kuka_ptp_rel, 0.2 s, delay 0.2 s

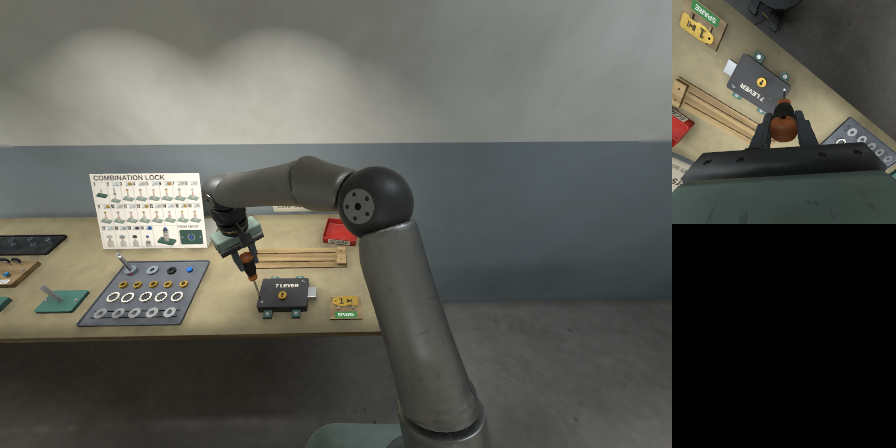R joints -17 41 43 81 -28 71 20, 461 395 227, -2 -3 -100, -68 73 0, 31. Torso joints 530. Camera 17 151 750, 76 1 -65, 1 -100 0

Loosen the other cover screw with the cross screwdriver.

PTP_REL {A1 -0.16, A2 0.51, A3 -0.34, A4 0.46, A5 -0.30, A6 -0.91, A7 0.22}
GRIP(22.7)
